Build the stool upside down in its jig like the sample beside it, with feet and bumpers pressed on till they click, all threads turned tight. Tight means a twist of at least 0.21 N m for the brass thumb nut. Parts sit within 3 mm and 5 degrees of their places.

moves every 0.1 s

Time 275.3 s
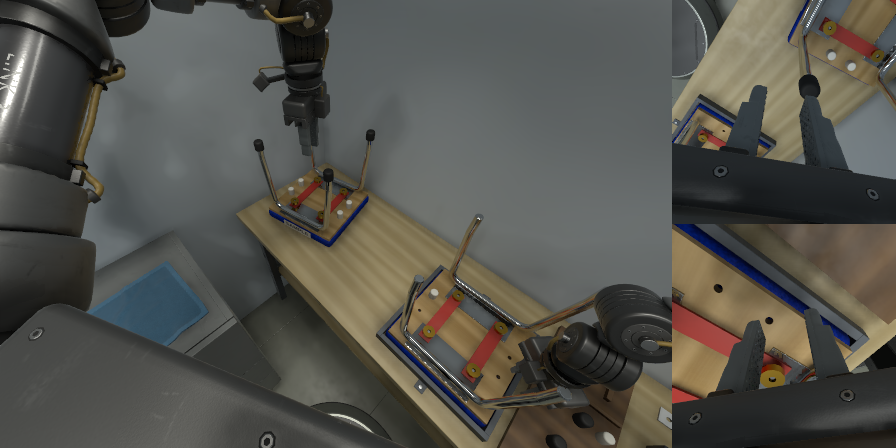C549 R597666278500600500506500400034e645567255 L482590383500600500534500594029e436508342

R527505451499498500500
R526506451499498500500
R527506450
R526506452500499500500
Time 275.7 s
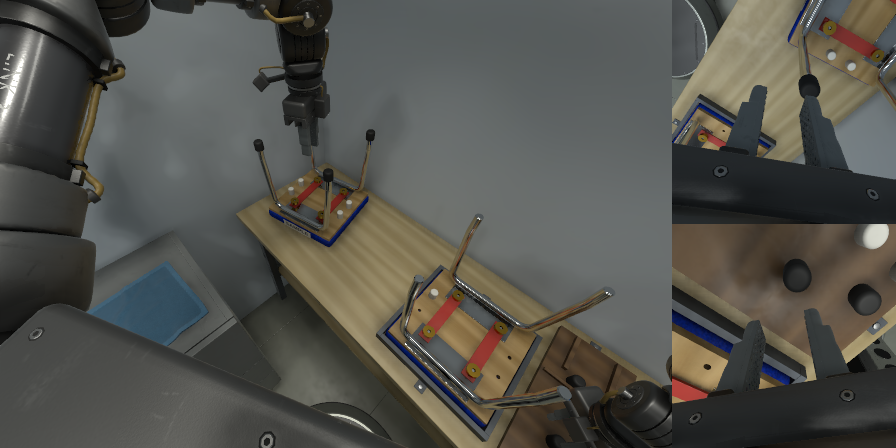C549 R608668257500600500508500400034e653567229 L482590383500600500534500594029e436508341

R525507454
R522509459500499500500
R516510469500499500500
R510510481
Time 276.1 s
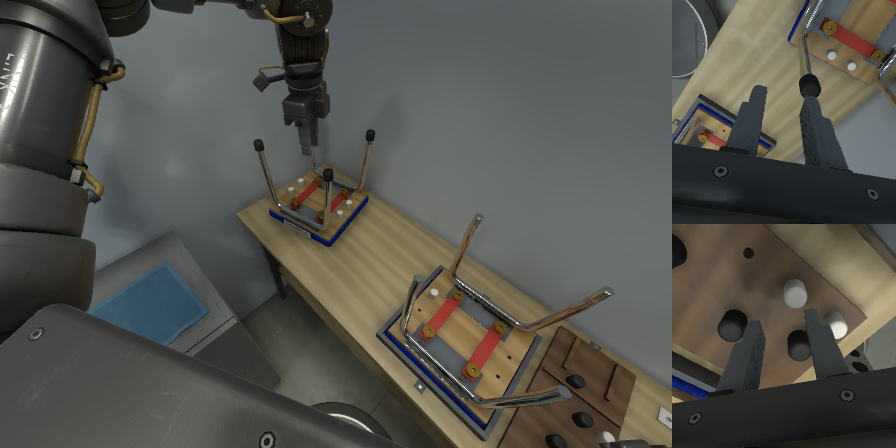C549 R617672240500600500510500400034e654564207 L482590383500600500534500594029e436508342

R505507492500499500500
hold
hold
hold
hold
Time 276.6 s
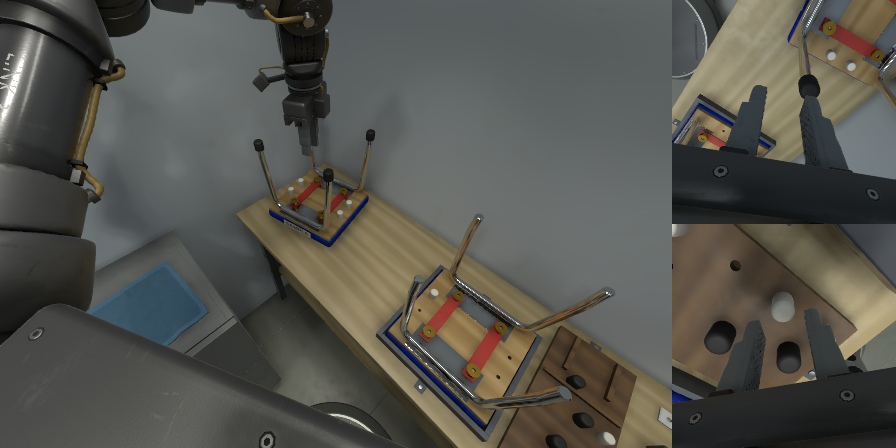C549 R619674238500600500511500401034e653564204 L482590383500600500534500594029e436508341

hold
hold
R499500501
hold
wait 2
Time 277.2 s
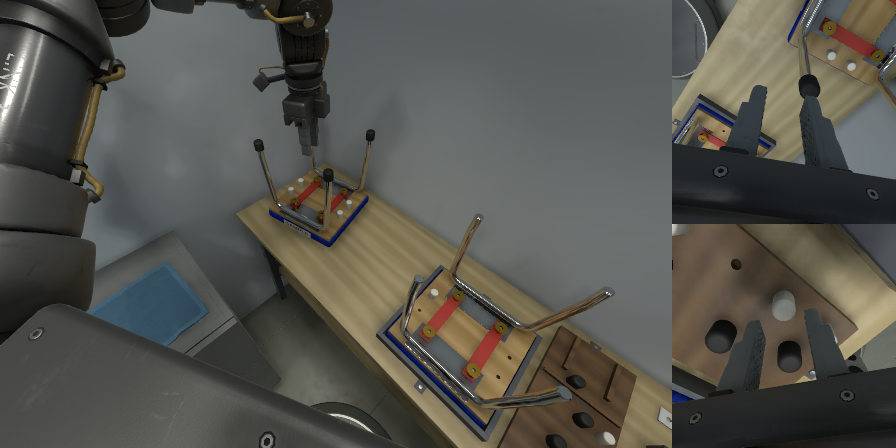C549 R618674238500600500511500401034e653564205 L482590383500600500534500594029e436508342

R500506499
R501512499
R502517500
R502519500501500499500
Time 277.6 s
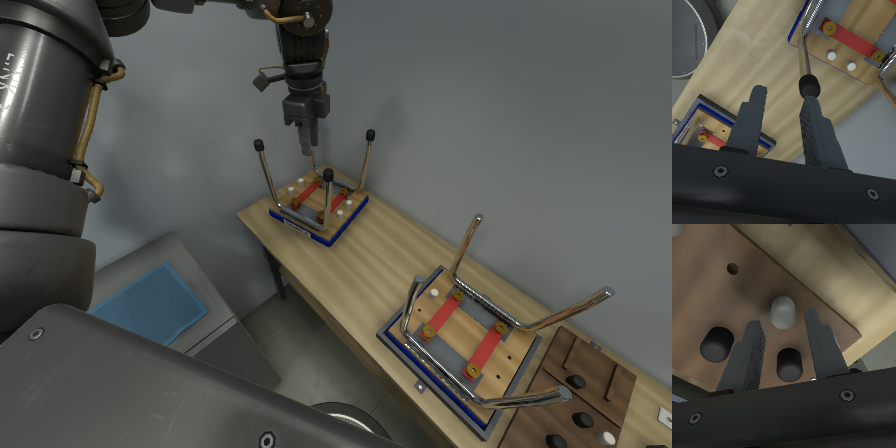C549 R619678238500600500510500401034e653566206 L482590383500600500534500594029e436508342

R500518500
R500513500
R500506500
R500502500
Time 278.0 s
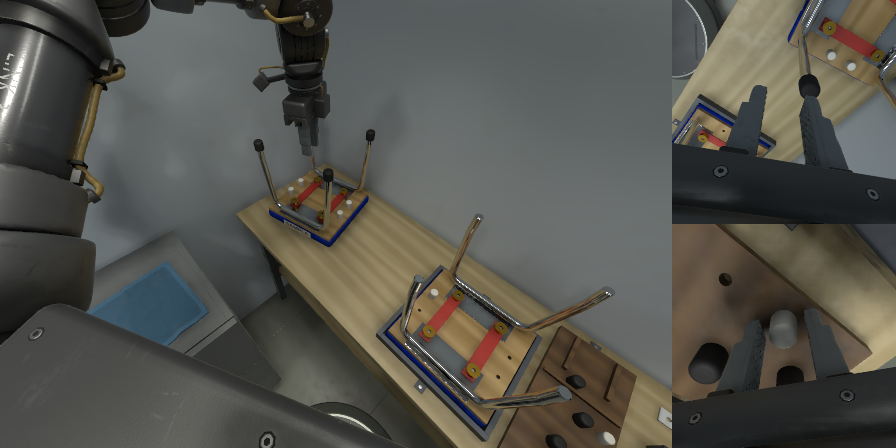C549 R619684238501600500510500401034e653569209 L482590383500600500534500594029e436508342

hold
R500500500500500500466
hold
hold
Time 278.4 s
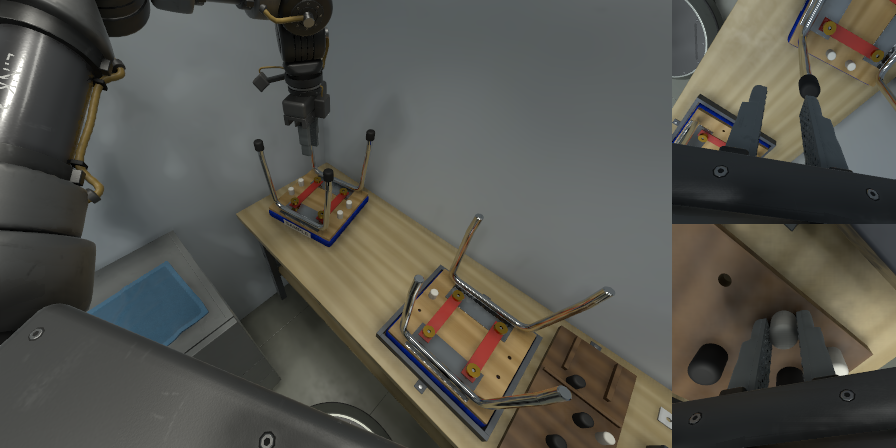C549 R619684238501600500510500401021e653569209 L482590383500600500534500594029e436508342

hold
hold
hold
R499491500
R499482501
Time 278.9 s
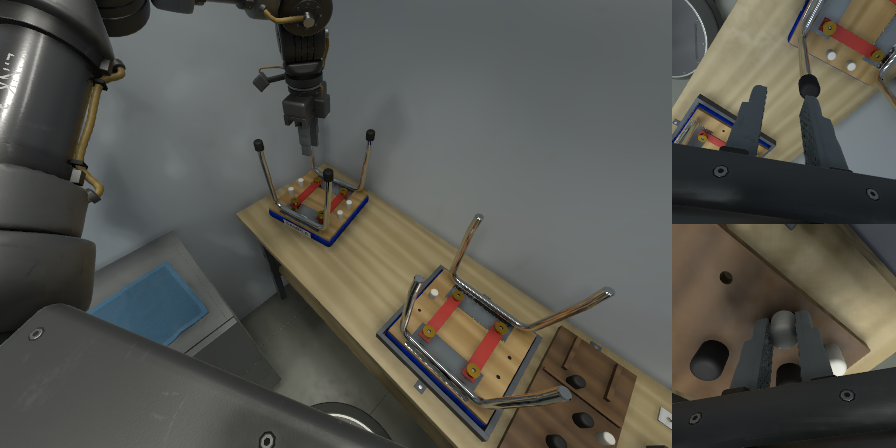C549 R619682238501600501510501401020e653569208 L482590383500600500534500594029e435508341

R498475504
R494473509
R488476522
R482483534
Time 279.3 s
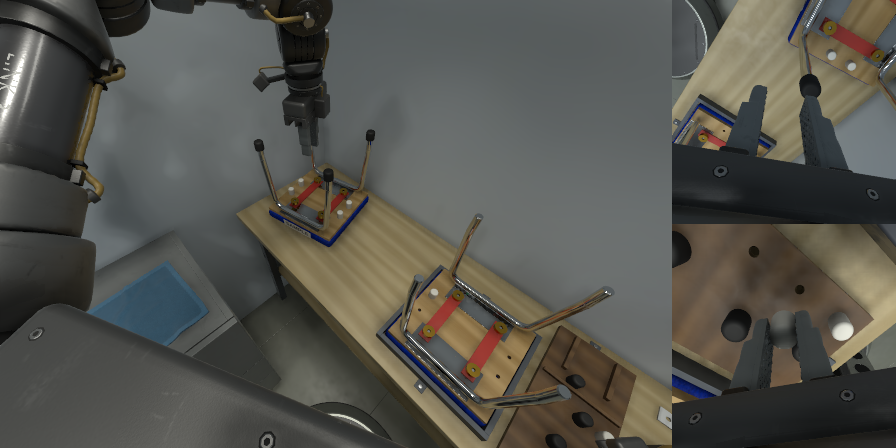C549 R616671245501600501510501401020e654565209 L482590383500600500534500594029e436508342

R478488544
R475491549
R474491551e491505568
R473491550e487502566
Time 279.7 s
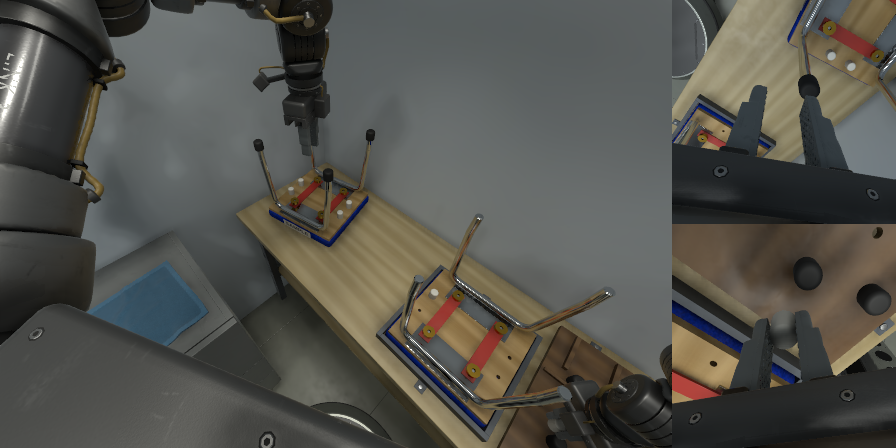C549 R605667265501600500511500401020e652568233 L482590383500600500534500594029e436508341

R472492548e483500563
R469494547e478501561
R466496545e475501558
R463497544
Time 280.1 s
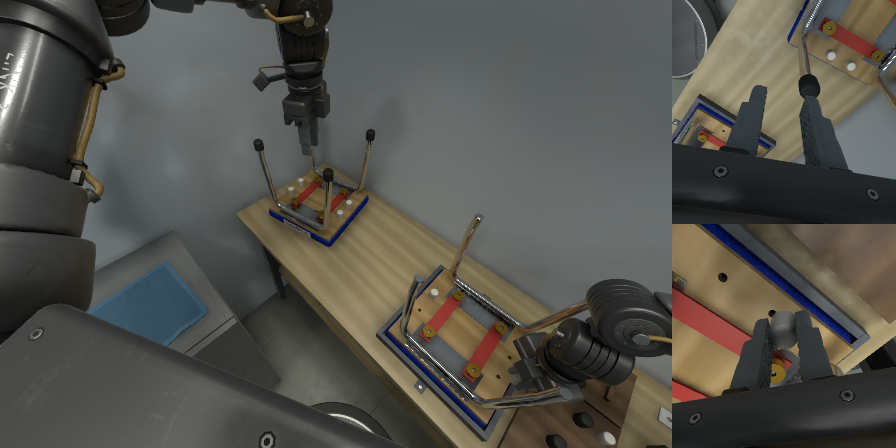C549 R592665284501600500510500401020e643569259 L482590383500600500534500594029e436508341

R461497543
R460497542
R461497542
R461497542
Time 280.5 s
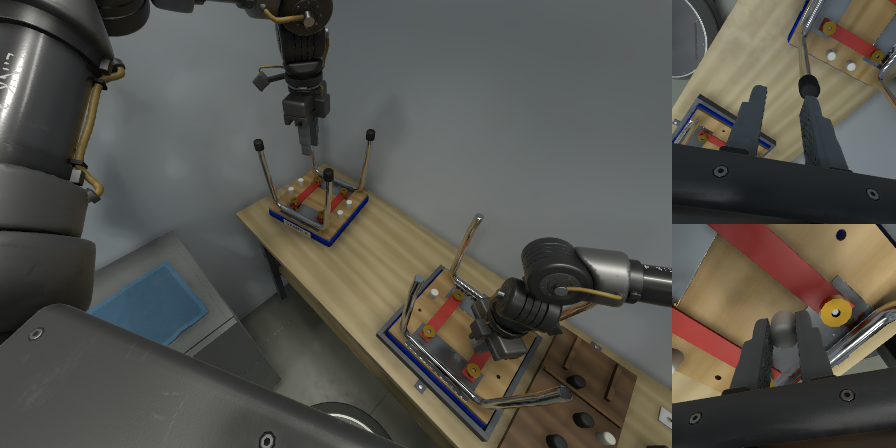C549 R575664302501600500510500401020e628570280 L482590383500600500534500594029e436508341

R461496542e462497537
R461496540e459490536
R463497539e459485533
R466500536e460493527
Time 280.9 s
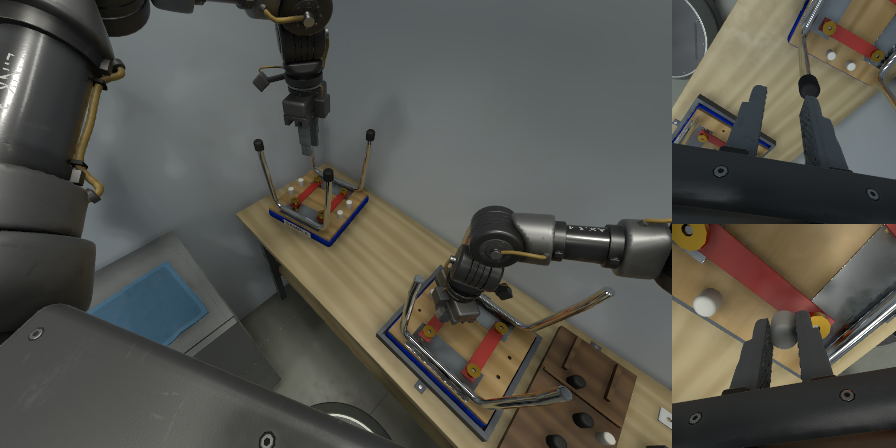C549 R561663316501600500510500401020e611567295 L482590383500600500534500594029e436508341

R474503528e469500518
R484505517
R493504508
hold
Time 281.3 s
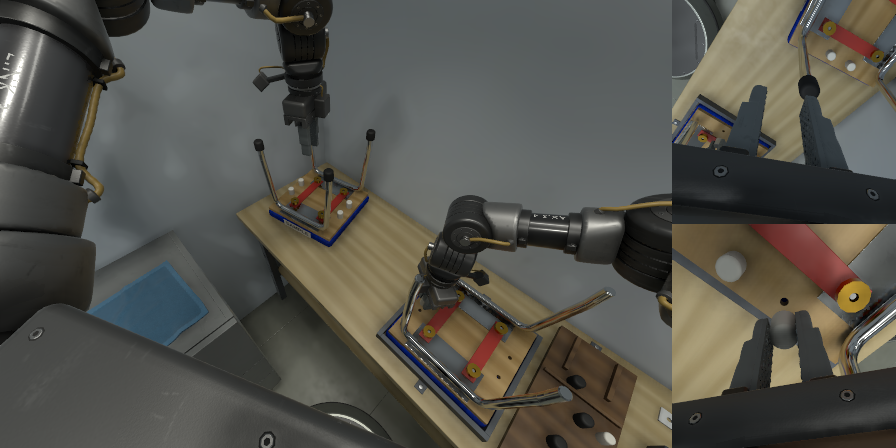C549 R553664325501600500511500401020e601567300 L482590383500600500534500594029e436508341

hold
hold
hold
R500506500
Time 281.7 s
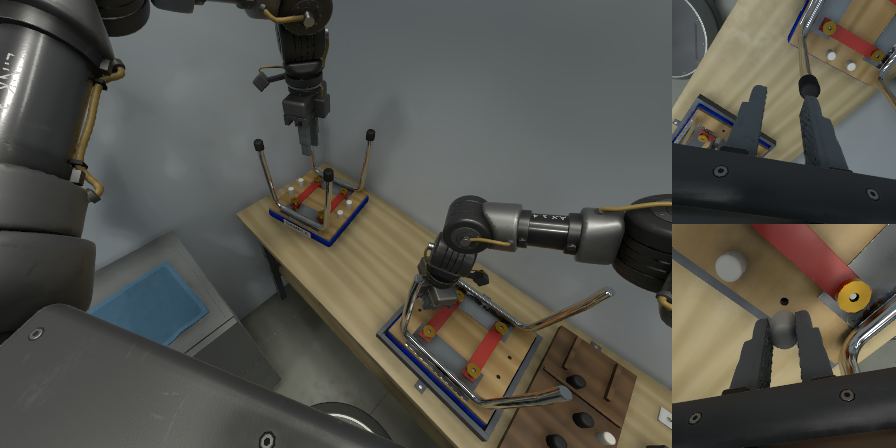C549 R553664325501600500511500401020e601568300 L482590383500600500534500594029e436508341

R501512500
R501517499
R500519500
R500519500
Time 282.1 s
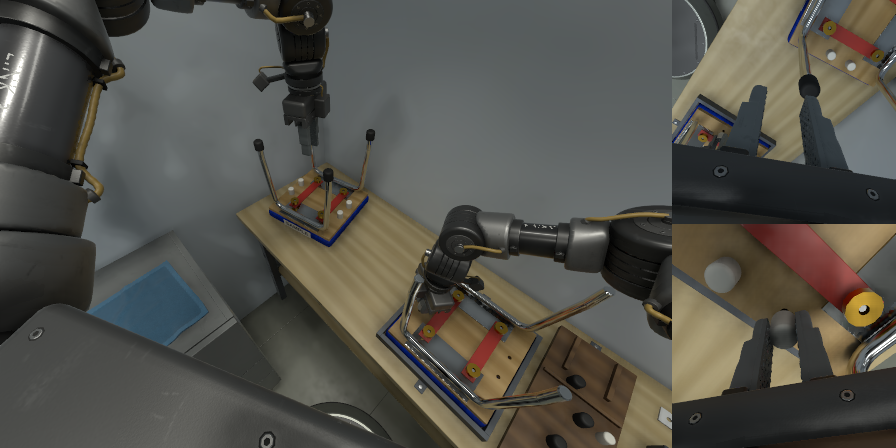C549 R553672325501600500511500401020e600572300 L482590383500600500534500594029e436508342

R499517500
R500514499
R500513500
R500513500
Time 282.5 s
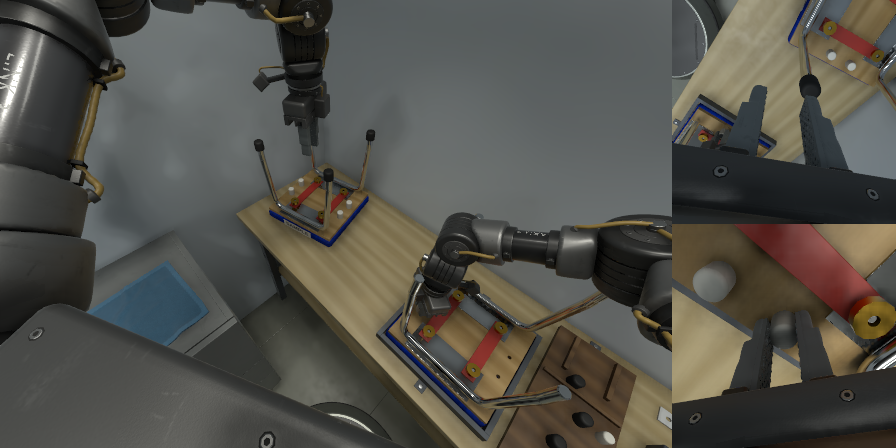C549 R554676326501600500511500401020e599576300 L482590383500600500534500594029e436508342

R500515500
hold
hold
hold
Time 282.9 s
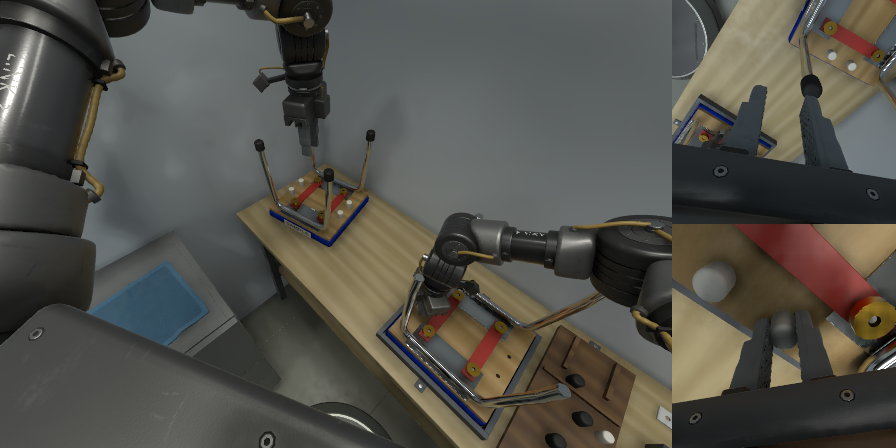C549 R554676326501600501511500401020e599576301 L482590383500600500534500594029e436508343

hold
R500511500
R500506500
R500502500
R500499500
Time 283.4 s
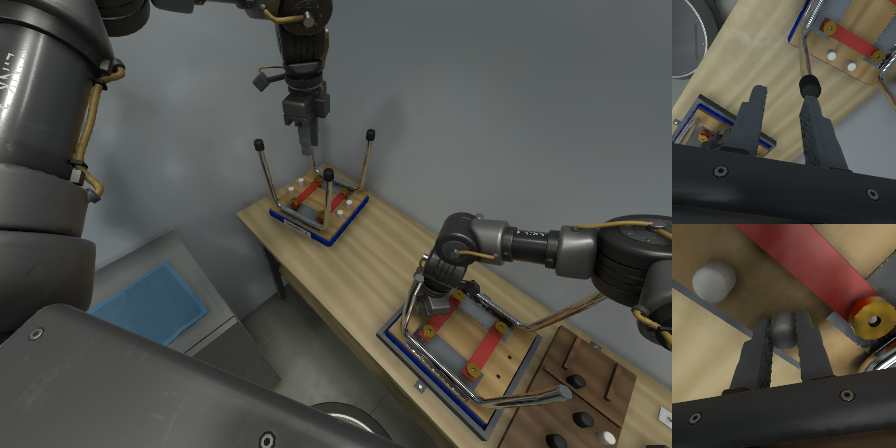C549 R553676325501600500511500401020e599576300 L482590383500600500534500594029e436508342

R500498500
hold
hold
hold
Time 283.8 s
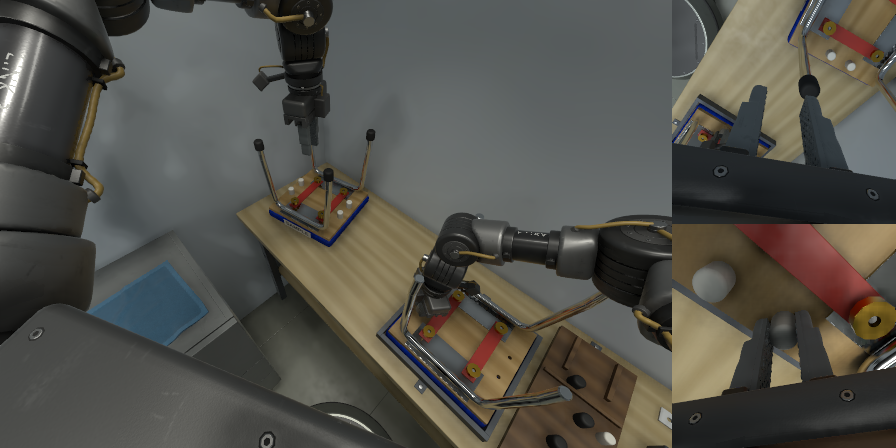C549 R553676325501600500511500401020e599576300 L482590383500600500534500594029e436508341

R500498500500500501514
hold
hold
hold
hold
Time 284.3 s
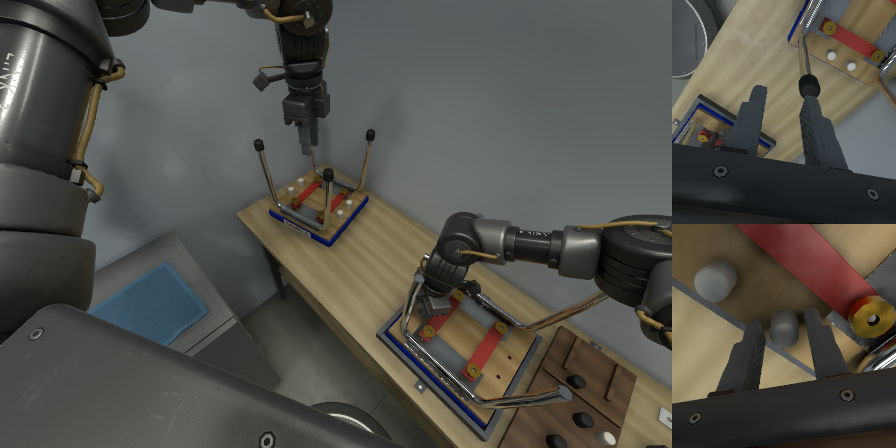C549 R553675325500600500511500401034e599576299 L482590383500600500534500594029e436508341

hold
hold
R500492499
R501484498
R507481494500501500500e510484499
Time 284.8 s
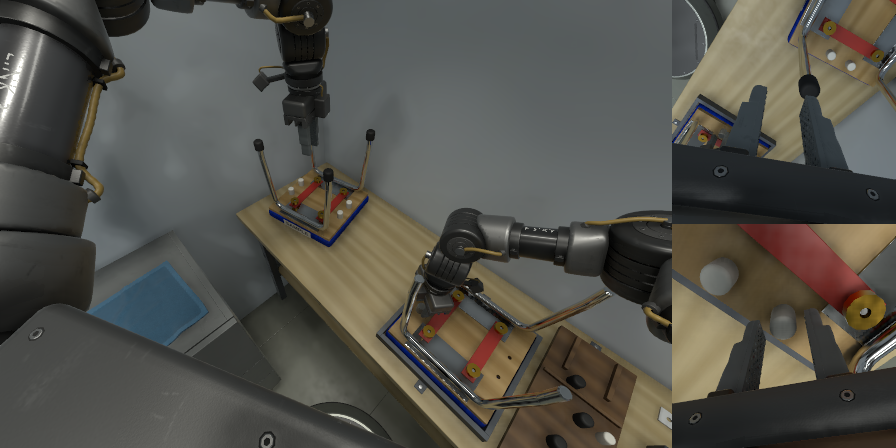C549 R554671325500600501510501401034e600574299 L482590383500600500534500594029e436508341

R516482488
R527488479500502500500
R536496472500503500500
R541501467499504500500
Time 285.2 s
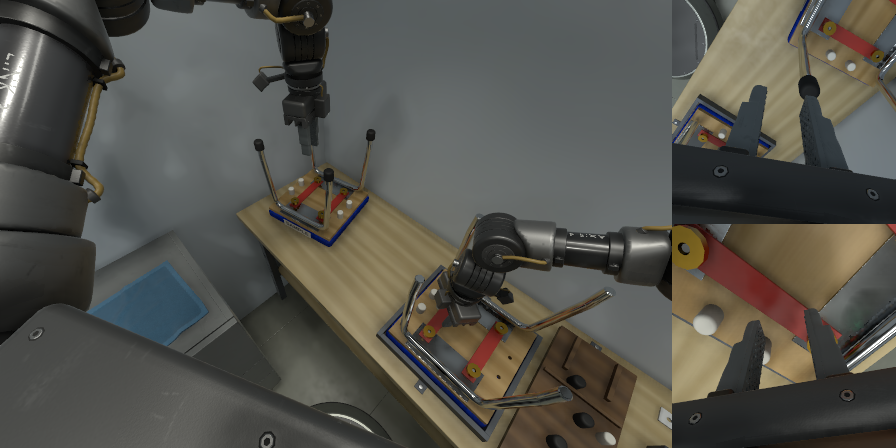C549 R566667315500600501507501400034e612569294 L482590383500600500534500594029e436508341

R542502466499504500500
R543502465500504500500
R543503465500504500500e538496463
R544503465499504500500
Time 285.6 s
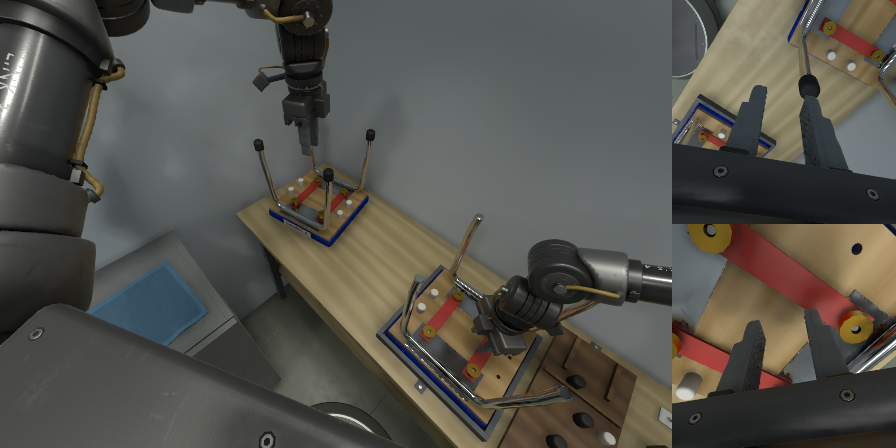C549 R584668301500600500501500400034e629569279 L482590383500600500534500594029e436508341

R543502466500503500500
R543502466500503500500
R544502465500504500500
R543502466500504500500
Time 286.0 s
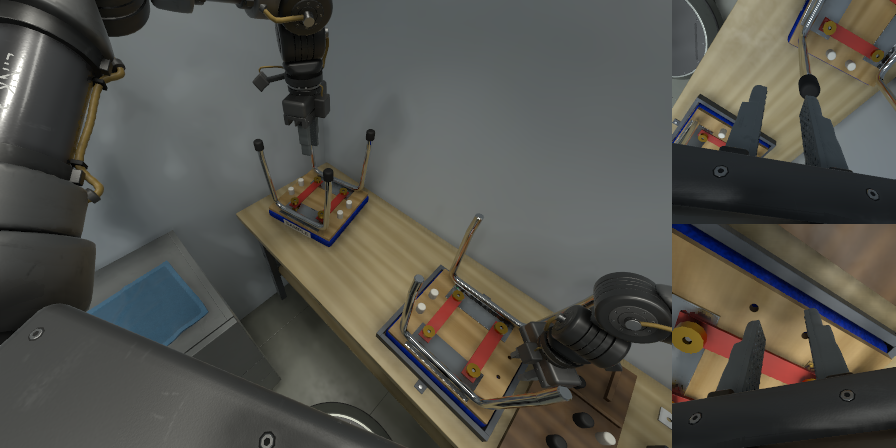C549 R602669287500600500496500400034e643567259 L482590383500600500534500594029e436508341

R543502465500504500500e522493449
R543502466500504500500
R543502466499504500500
R543503465499504500500
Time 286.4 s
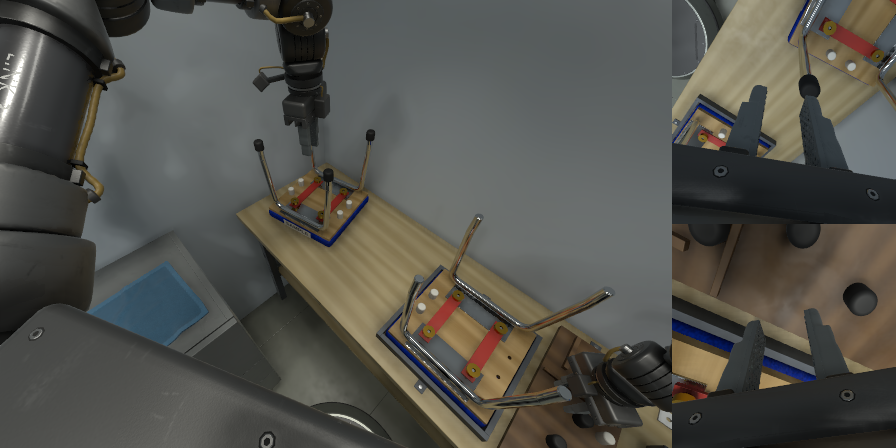C549 R620670272500600500490500401034e652565237 L482590383500600500534500594029e436508342

R543503466500504500500
R540504468500503500500
R536505471500503500500
R526507479
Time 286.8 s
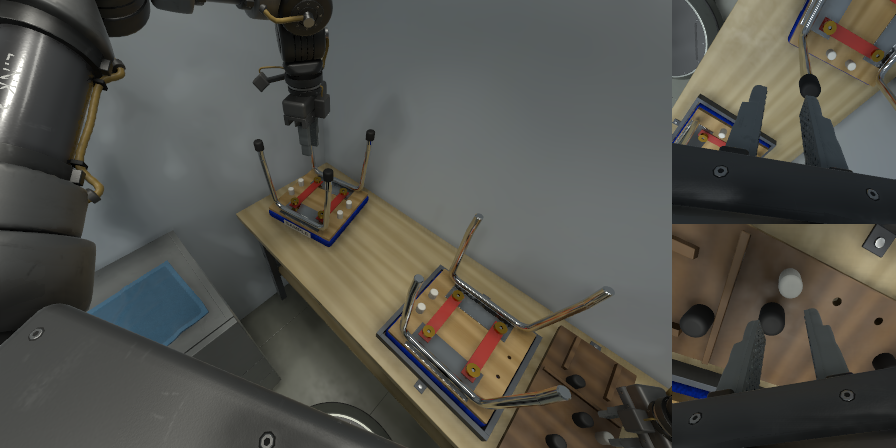C549 R636672260499600500485500401034e654563218 L482590383500600500534500594029e436508342

R517509487500502500500
R508506495
hold
hold
hold
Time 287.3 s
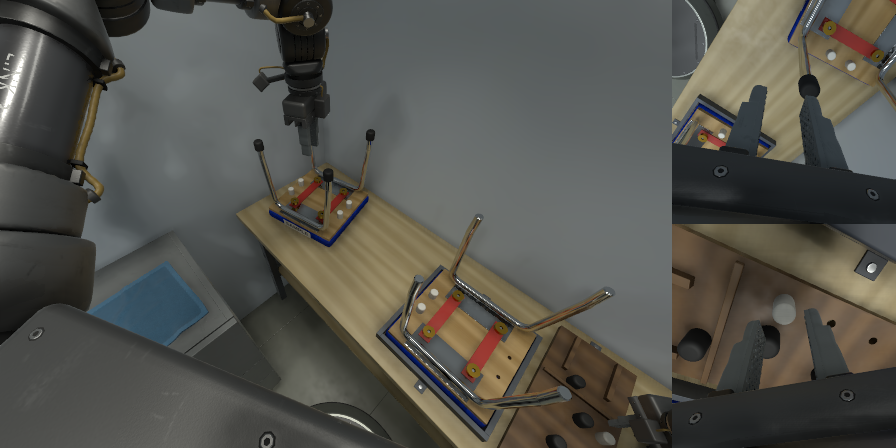C549 R639674258499600500484500401034e654563214 L482590383500600500534500594029e436508341

R499506500
R499512500500499499500
R499517500e500504511
R500518500e499507511
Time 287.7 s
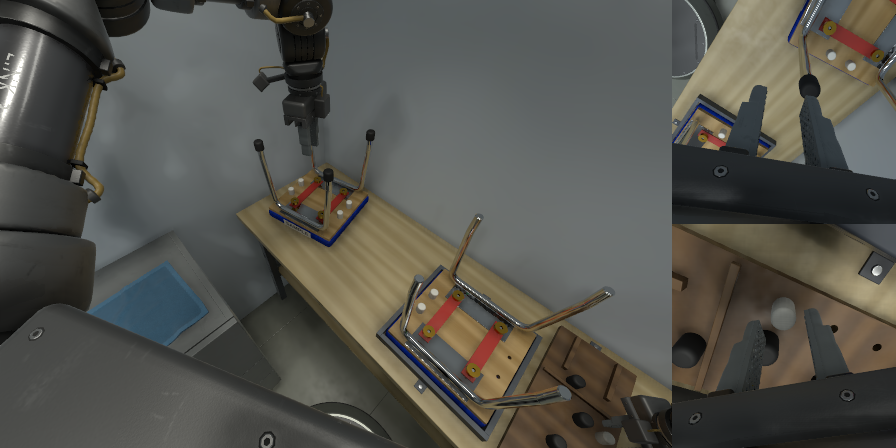C549 R639678258500600500485500401034e654564217 L482590383500600500534500594029e436508342

R500516501e499507509
R500513500
R500507500
hold
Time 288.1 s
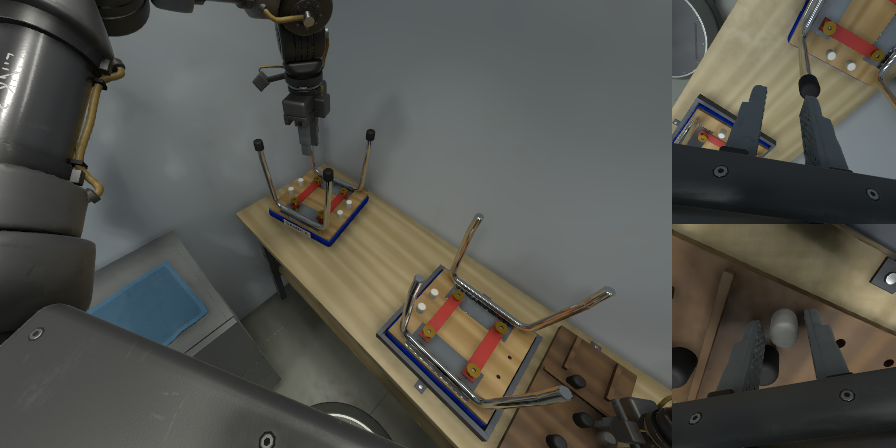C549 R639684258500600500485500401034e654567220 L482590383500600500534500594029e436508341

hold
R500500500500500500466
hold
hold
hold
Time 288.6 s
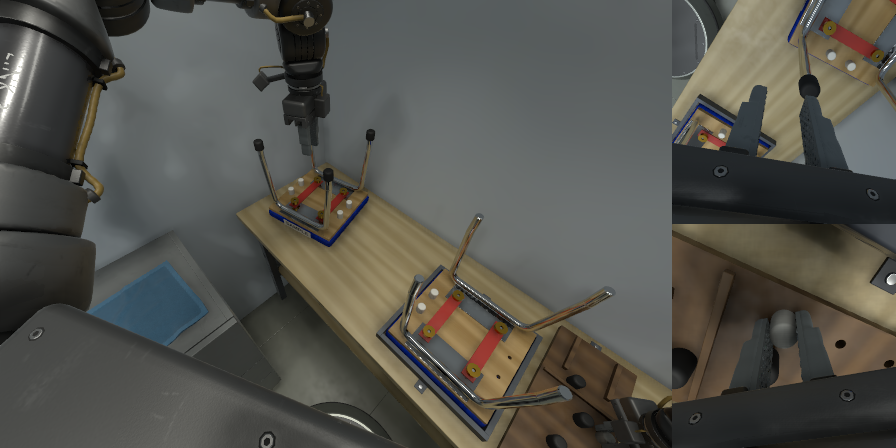C549 R639684258500600500485500401020e654567220 L482590383500600500534500594029e436508341

hold
hold
R499492500
R499484500
R498476502
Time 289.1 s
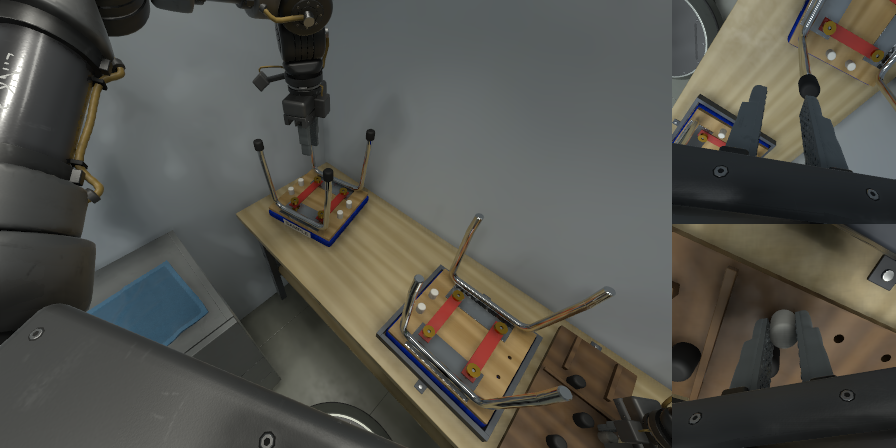C549 R639681258500600500485500401020e654565218 L482590383500600500534500594029e436508341

R494473504500499500500
R486473511500497500500
R478477519500495500500
R470482527500494500500
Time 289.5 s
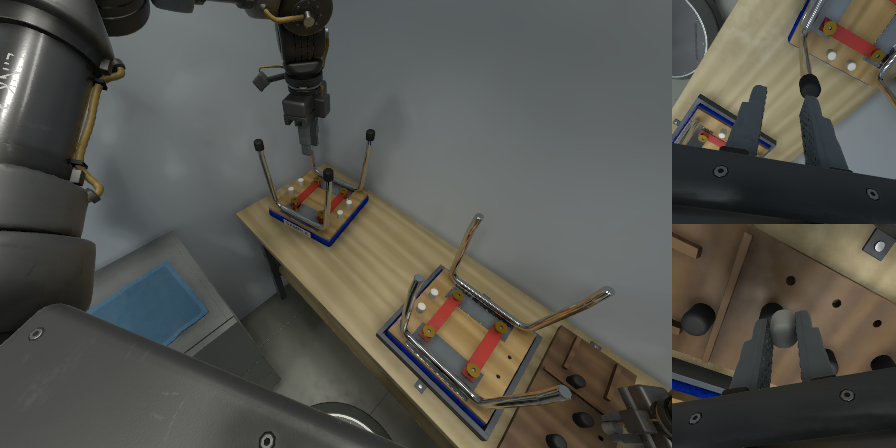C549 R634670262500600500489500401020e654562219 L482590383500600500534500594029e436508342

R464486532500494500500e497497542
R462490534499495500500
R462492536499496500500
R463493537
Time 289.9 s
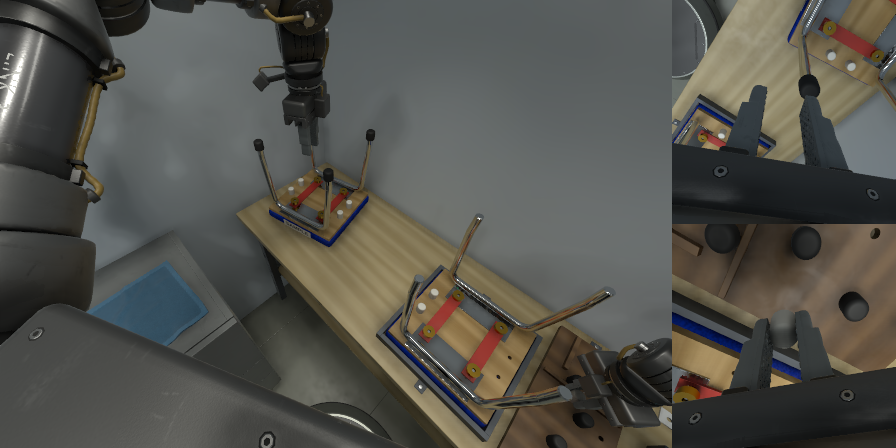C549 R619665276501600500496500400020e652562238 L482590383500600500534500594029e436508341

R464493539500498500500
R468495537
R472498534
R479501525
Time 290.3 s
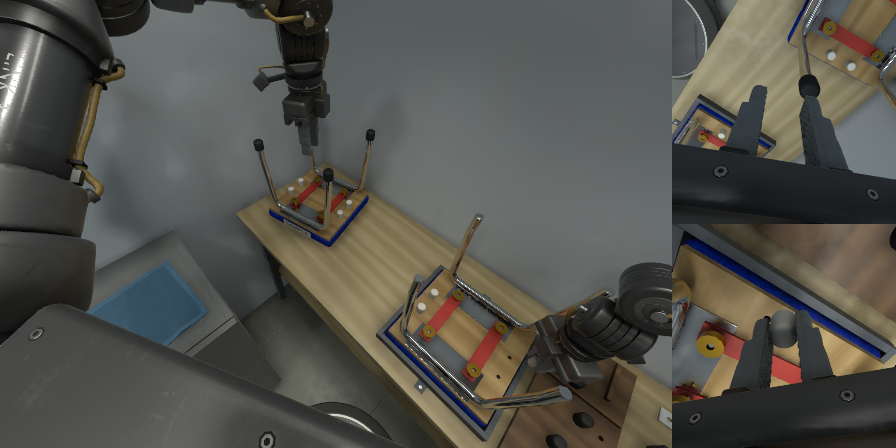C549 R605663291501600500498500400020e645563258 L482590383500600500534500594029e436508341

R487504516
R494503507
R498501502501500501500
hold
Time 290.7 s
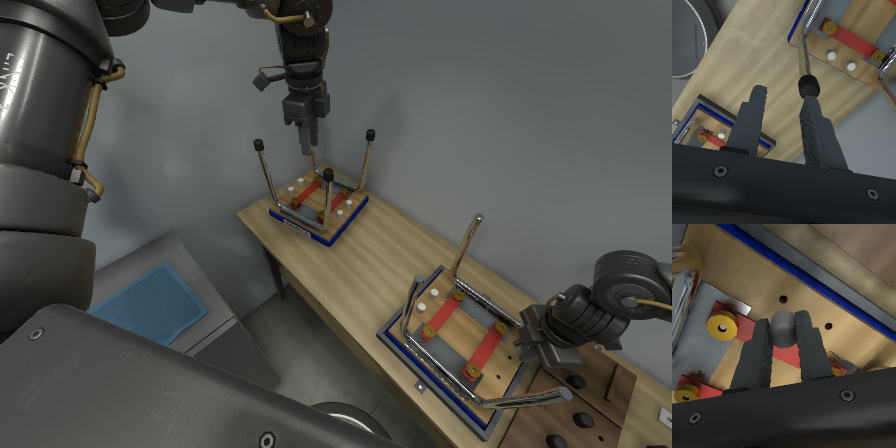C549 R601664296500600500498500400020e642564263 L482590383500600500534500594029e436508341

hold
hold
R501506500e498500503
R502513500
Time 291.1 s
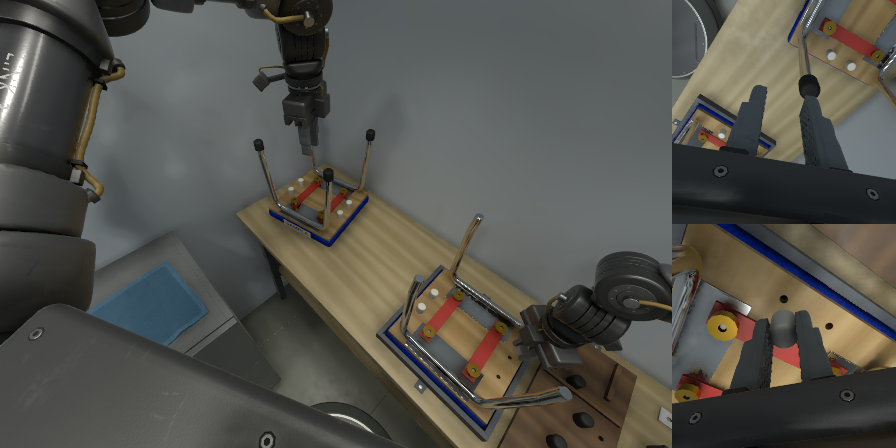C549 R602665296500600500498500400020e642564263 L482590383500600500534500594029e436508341

R502518500
R501519499
R500518500
R500516499
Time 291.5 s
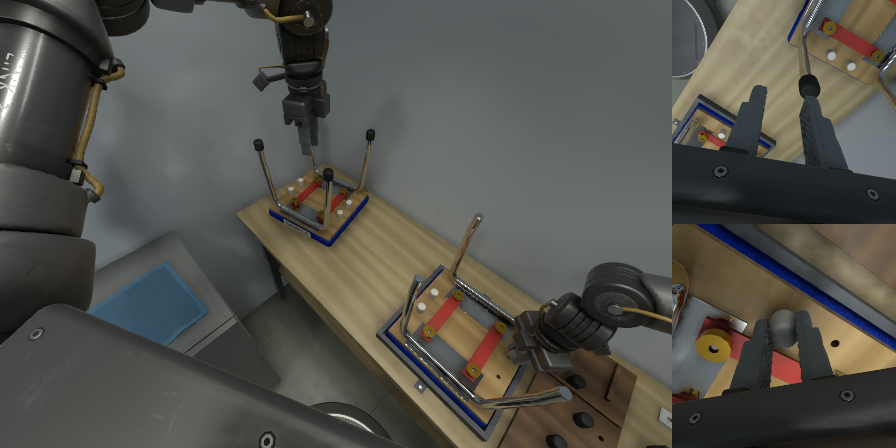C549 R602673296500600500498500400020e641569263 L482590383500600500534500594029e436508341

R500514500
R500513500
R500513500
R501515500500500500500
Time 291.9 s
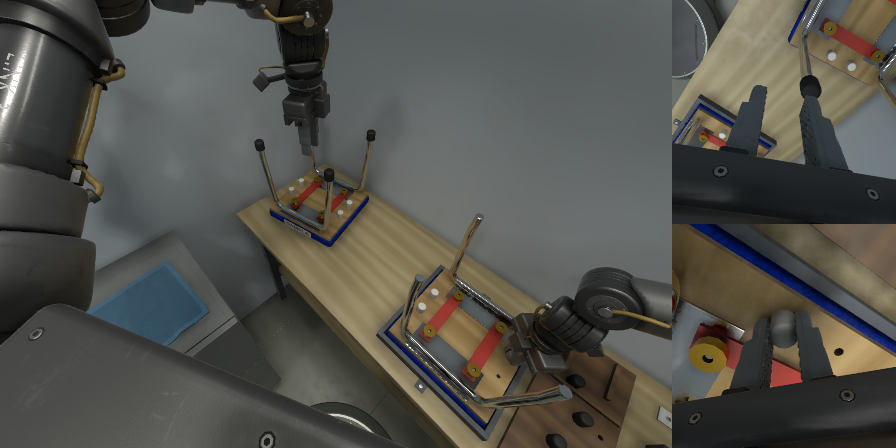C549 R603676296500600500498500400020e641571264 L482590383501600500534500594029e437508342

R501516500
hold
hold
hold
R501510500
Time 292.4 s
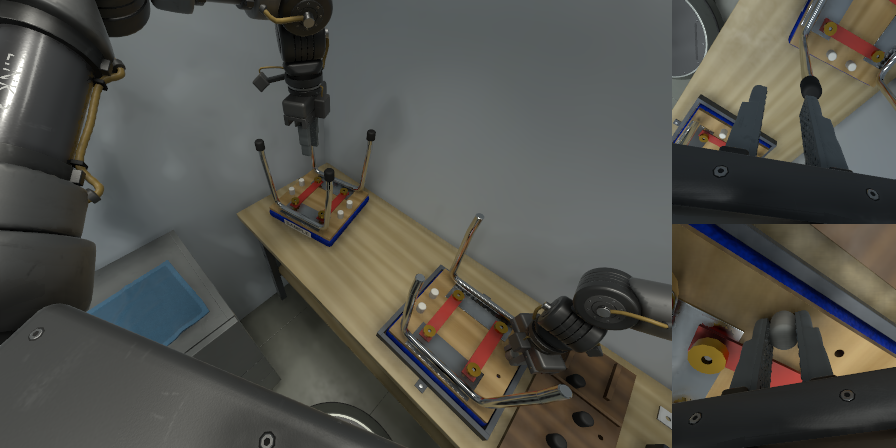C549 R603676297501600500498500400020e641571265 L482590383501600500534500594029e437508342

R501506500
R500503500
R500499500
hold
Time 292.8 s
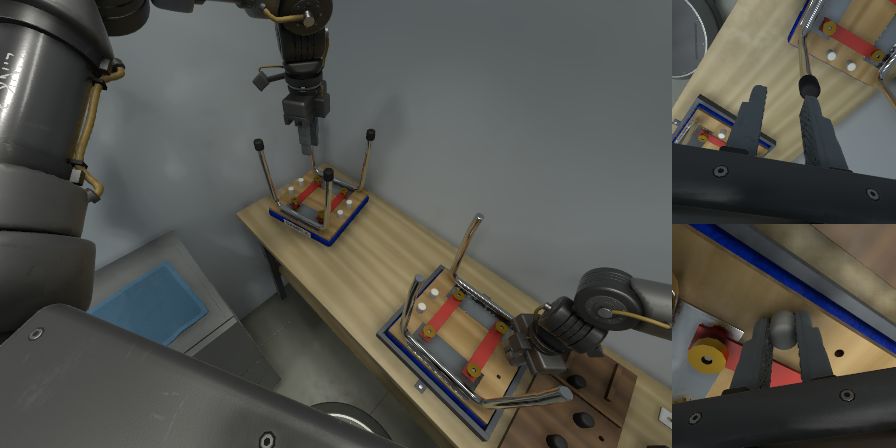C549 R602676296501600500498500400020e640571263 L482590383500600500534500594029e436508341

R500498500
hold
hold
R500498500500500500514
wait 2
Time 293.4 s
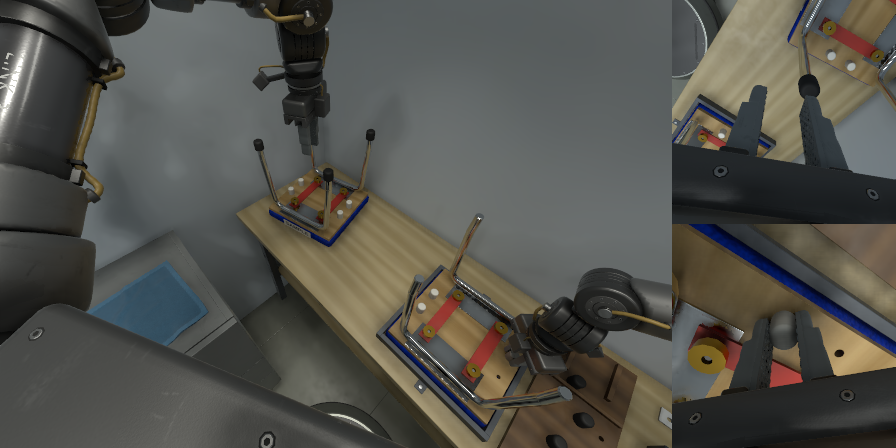C549 R602676296501600500498500400027e640571263 L482590383500600500534500594029e436508341

hold
hold
hold
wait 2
R500492499
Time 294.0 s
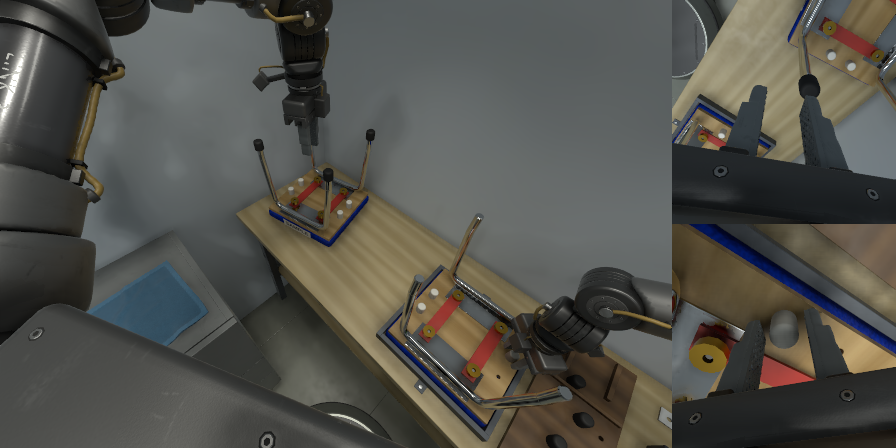C549 R602675295501600500498500400034e640571263 L482590383500600500534500594029e436508341

R500484497
R500478490
R501479478
R502484463500502500500e514488476
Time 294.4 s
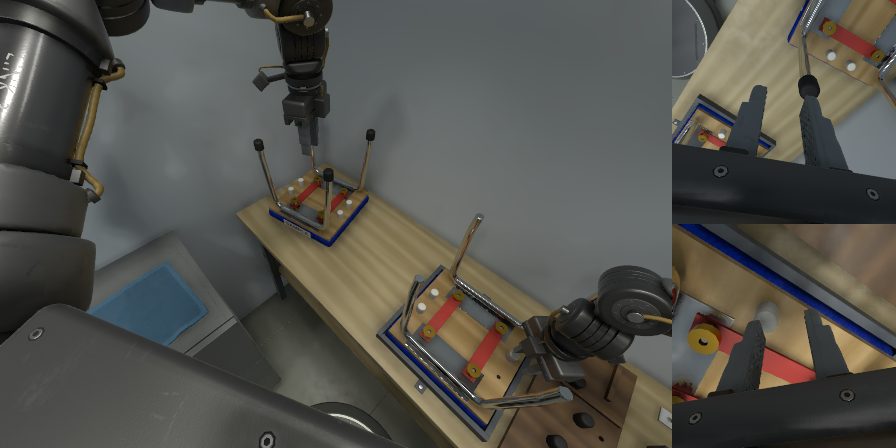C549 R602667289501600500498500400034e643566259 L482590383500600500534500594029e436508341

R503492450500504500500
R503498444500509500500
R504503442499513500500
R505506443499514500500
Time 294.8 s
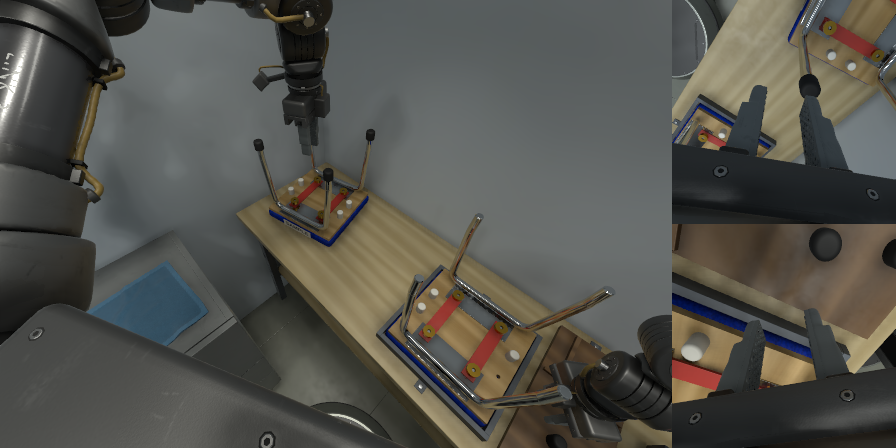C549 R604666266501600500484500401034e650566244 L482590383500600500534500594029e436508342

R506508442500512500500
R507507442500509500500
R507507443500505500500
R507508445
